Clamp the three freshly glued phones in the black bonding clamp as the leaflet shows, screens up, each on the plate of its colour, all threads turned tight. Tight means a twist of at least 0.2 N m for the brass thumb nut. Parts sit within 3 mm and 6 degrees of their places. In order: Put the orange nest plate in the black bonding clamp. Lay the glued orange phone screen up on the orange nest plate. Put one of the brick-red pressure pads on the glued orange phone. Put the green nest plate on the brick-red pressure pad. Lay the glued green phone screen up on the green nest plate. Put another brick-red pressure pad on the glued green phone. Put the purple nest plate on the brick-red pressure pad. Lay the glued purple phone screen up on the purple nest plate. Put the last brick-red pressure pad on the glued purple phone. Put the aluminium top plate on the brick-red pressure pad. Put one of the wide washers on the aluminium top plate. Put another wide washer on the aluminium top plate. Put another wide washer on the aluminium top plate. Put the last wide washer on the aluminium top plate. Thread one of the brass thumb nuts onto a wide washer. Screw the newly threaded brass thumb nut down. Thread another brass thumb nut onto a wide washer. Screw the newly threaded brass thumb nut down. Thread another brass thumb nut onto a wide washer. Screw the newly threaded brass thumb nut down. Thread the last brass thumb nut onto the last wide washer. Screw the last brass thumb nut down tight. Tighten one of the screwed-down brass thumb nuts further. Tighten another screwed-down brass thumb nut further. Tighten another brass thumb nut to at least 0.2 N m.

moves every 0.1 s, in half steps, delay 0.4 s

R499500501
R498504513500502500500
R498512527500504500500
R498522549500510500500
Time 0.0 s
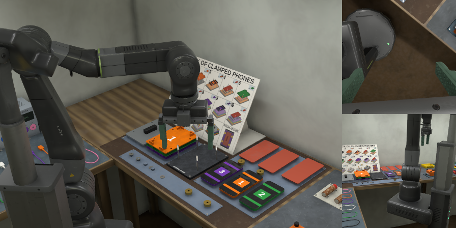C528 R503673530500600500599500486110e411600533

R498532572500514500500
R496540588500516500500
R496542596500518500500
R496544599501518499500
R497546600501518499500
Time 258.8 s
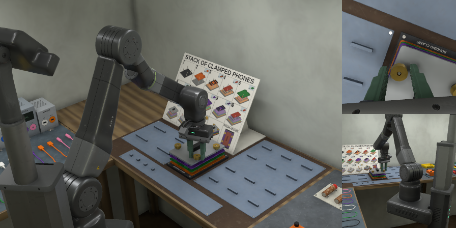C528 R509743622500600500409500540033e458618582

R499498499501380499500
R499498499500380500500
R499498499500380500500
R497500500500378500500
R497498497500378500500
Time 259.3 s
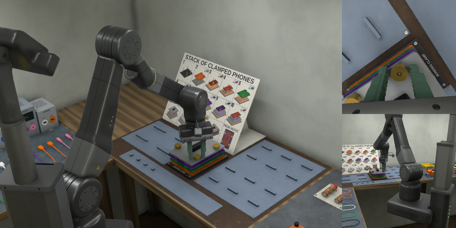C528 R509743622500600500404500473033e457618582

R497498497500380500500
R499498499500380500500
R497498500500378500500
R499498499500378500500
R499498499500380500500
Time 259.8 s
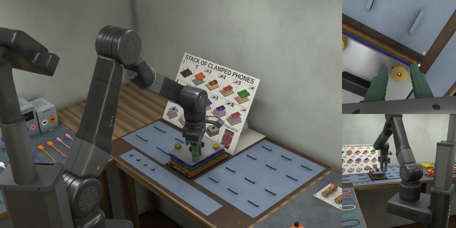C528 R509743621500600500494500400033e458618582

R499500499501380499500
R497500497501378499500
R497498497500378500500
R499498499499380499500
R499498499500380500500
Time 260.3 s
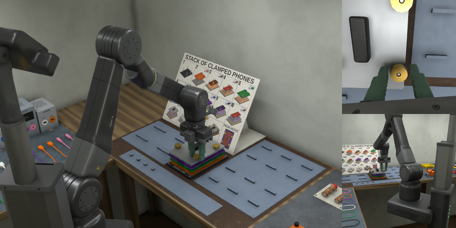C528 R509743622500600500581500441033e458618582

R497498500500380500500
R499498499500380500500
R499498499501378499500
R497498497501378499500
R497498497500380500500
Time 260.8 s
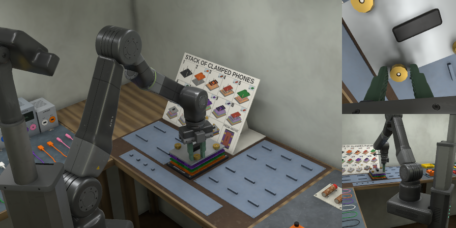C528 R509743621500600500588500548033e458618582

R497498500500380500500
R499498499500378500500
R499498499500386500467
R499498499501430499500
R499498499501474499500
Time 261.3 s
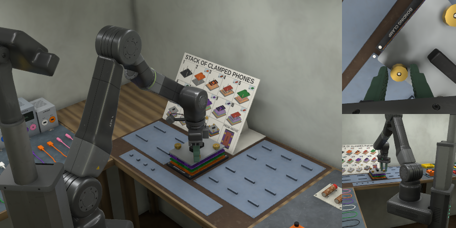C528 R509743622500600500484500599033e458618582

R497498497
hold
hold
hold
hold
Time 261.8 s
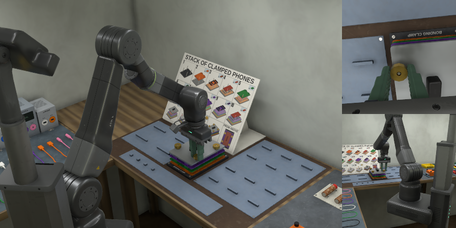C528 R509743622500600500435500576025e457618582

R497498497500546500500
R497498497500590500500
R497498497500606500500
R497498497500608500500
R496498499500608500500
R497498500500608500500
R497498500500608500500
R497498500500608500500
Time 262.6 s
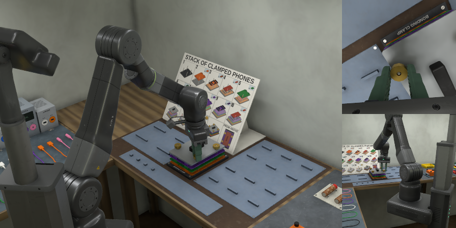C528 R509743621500600500492500600025e457618582

R497498500500608500500
R497498500500608500500
R497498500500608500500
R497498500500606500500
R499498501500584500500
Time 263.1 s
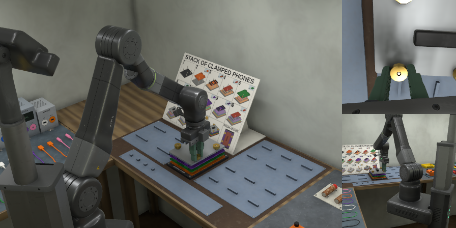C528 R509743621500600500573500568025e457618582

R499498501500562500500
R499498501501550499500
R499498501501544499500
R500498500501528499500
hold
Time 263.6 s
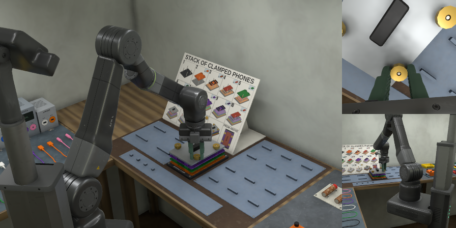C528 R509743621500600499597500478025e458618582

hold
R499498501500548500500
R499498501500594500500
R500498500501612499500
R500498500501614499500
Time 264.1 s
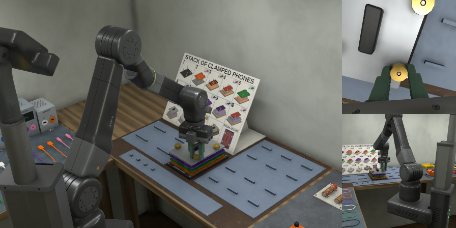C528 R509743621500600500589500454025e457618582

R500498500501614499500
R500498500501614499500
R500498500501614499500
R500498500500614500500
R499498499500614500500
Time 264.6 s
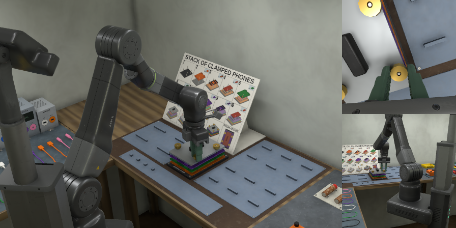C528 R509743621500600500533500406025e458618582

R499498499500610500500
R499498499500588500500
R499498499500564500500
R499498499500552500500
R499498499500546500500
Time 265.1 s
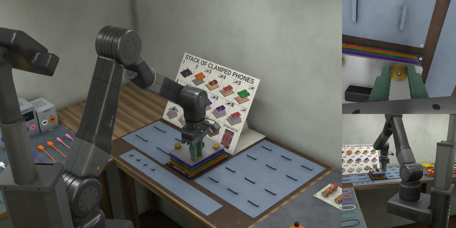C528 R509743622500600500435500424025e458618582

R499498499500528500500
hold
hold
R499498499500522500500
R499498499500540500500
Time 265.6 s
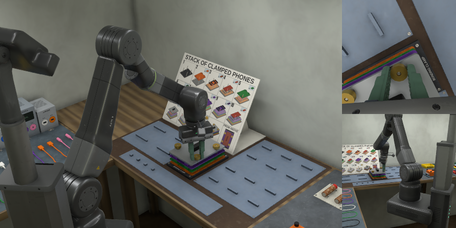C528 R509743622500600500403500475025e458618582

R499498499500548500500
R499498499500546500500
R499498499500528500500
hold
R499498499499504499500
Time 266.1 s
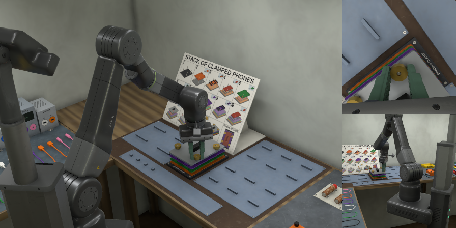C528 R509743622500600500400500492025e458618582

hold
hold
R499498499501500499514
hold
hold
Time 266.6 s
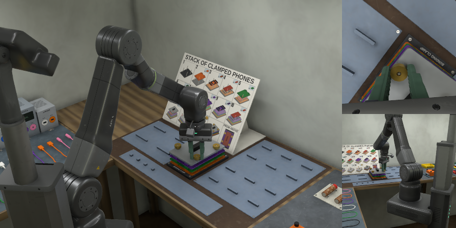C528 R509743622500600500401500513025e458618582

hold
R497498497500494500500
R497498497500456500500
R499498499500414500500
R499498499500394500500
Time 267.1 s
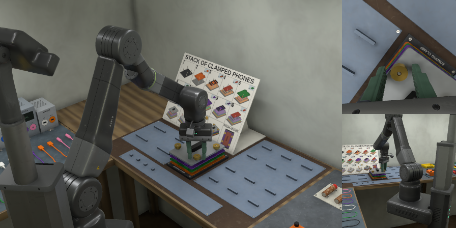C528 R509743622500600500401500513039e458618582

R499498499500390500500
R499498499500390500500
R499498499500390500500
R497498497500388500500
R497498497500388500500
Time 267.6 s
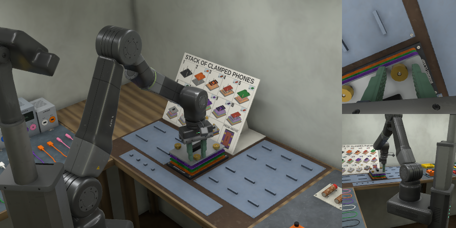C528 R509743622500600500412500453039e458618582

R497498500501390499500
R497498500500390500500
R497498497500390500500
R499500499500390500500
R499498499500390500500
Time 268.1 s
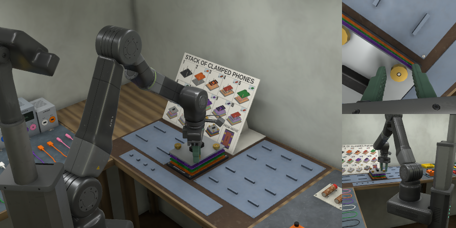C528 R509743622500600500505500400039e457618582

R499498499500396500461
R499498499500434500500
hold
hold
hold
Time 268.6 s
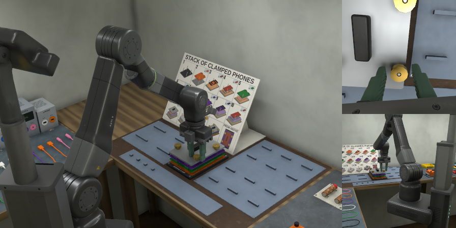C528 R509743622500600500587500451039e458618582

hold
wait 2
R497498497501546499500
R497498497501592499500
R499498499500612500500
R499498499500616500500
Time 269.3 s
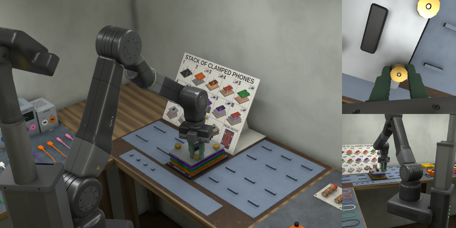C528 R509743622500600500592500460024e458618582

R499498499500616500500
R497498497500616500500
R499498499500616500500
R497498500500616500500
R497498500500616500500
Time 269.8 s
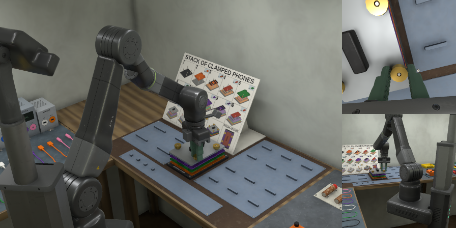C528 R509743622500600500541500409026e457618582

R497498500501610499500
R499498499501586499500
R499498499501564499500
R499498499500552500500
R499498499500546500500
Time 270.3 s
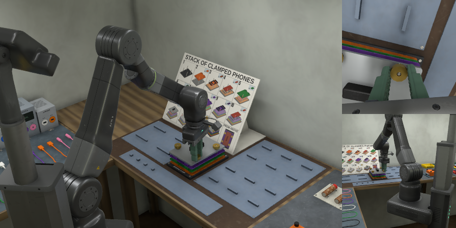C528 R509743621500600499433499426024e457618582

R499498499500530500500
hold
hold
R499498499501520499500
R499498499501538499500
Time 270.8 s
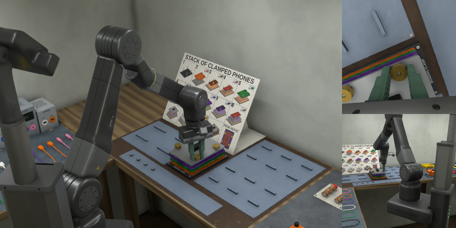C528 R509743621500600500405500470024e457618582

R499498499500546500500
R499498499500544500500
R499498499500530500500
R499500499500514500500
hold
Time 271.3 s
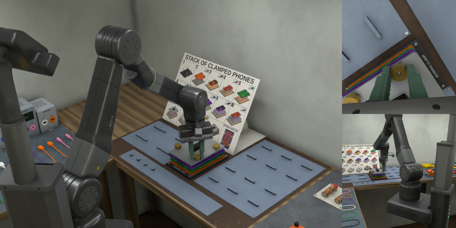C528 R509743621500600500401500485023e457618582

hold
R499500499500524500500
R499500499501542499500
R499498499501550499500
R499498499500546500500
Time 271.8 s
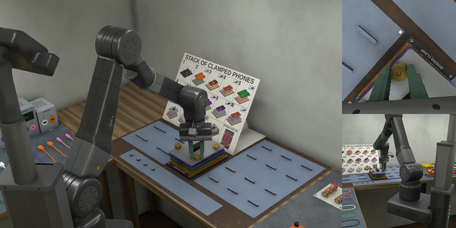C528 R509743621500600500400500505024e458618582

R499498499500530500500
hold
hold
R499498499500502500514
hold
